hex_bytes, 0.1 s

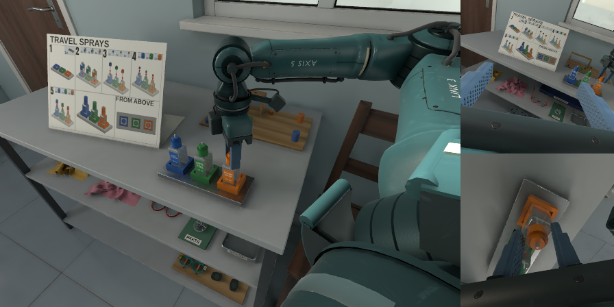R 5 327 376, 0 100 0, 25 -1 -97, 35. L -441 148 -56, 6 7 100, 100 -3 -6, 110. Base. Head -41 40. Camera 431, 0 64 77, 100 0 0

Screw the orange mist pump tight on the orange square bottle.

8008008008028045FFADC800800800800800800000800800800800800
